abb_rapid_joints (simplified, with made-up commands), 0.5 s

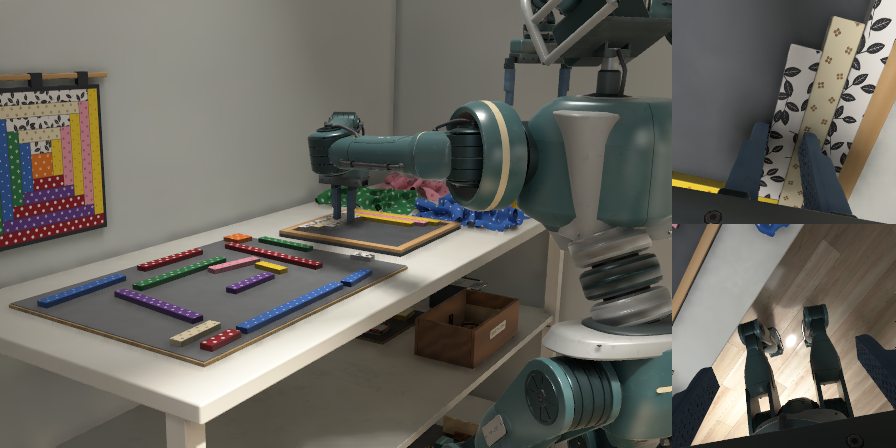R joints 140 21 -99 93 -43 98 -108, 349 -47 312, 0 0 -100, 0 -100 0, 110. L joints 84 37 -80 62 -97 94 157, 588 296 31, -1 -1 -100, 73 68 -1, 26. Torso joints 266. Base. Camera -1129 782 419, 94 -26 -22, -26 -97 1
T_ROB_R: MoveAbsJ [139.7,21.3,-98.6,93.3,-43.4,97.7,-108.2], v10, fine, tool0;
T_ROB_R: g_MoveTo 110.0;
T_ROB_L: MoveAbsJ [84.5,37.2,-79.6,61.8,-96.7,94.3,157.0], v10, fine, tool0;
T_ROB_L: g_MoveTo 25.8;
Set_torso [266.1];
Set_base [0.0,0.0,0.0];

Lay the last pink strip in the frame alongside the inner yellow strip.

T_ROB_L: MoveAbsJ [87.2,48.2,-77.7,72.7,-94.4,99.3,153.1], v150, fine, tool0;
T_ROB_L: g_MoveTo 29.8;
